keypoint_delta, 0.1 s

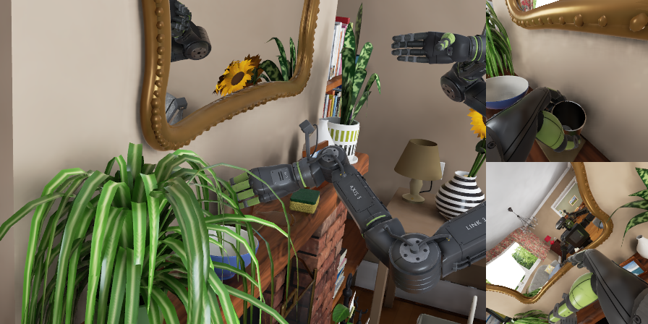R 421 141 1516, -75 8 -65, -65 3 76, 96, tips 15 -12 123, 21 106 124, 4 106 125, -13 107 122, -28 104 102. L 42 492 1378, -54 64 55, 78 14 60, 64, tips 16 -9 124, 21 -88 126, 4 -87 125, -12 -84 122, -27 -84 109. Camera 581, 3 29 96, 100 -9 0

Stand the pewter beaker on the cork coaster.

R500500500500500500500500500 L501502499488499492511503510t500485499i500507500m500508500r500502500l500500500
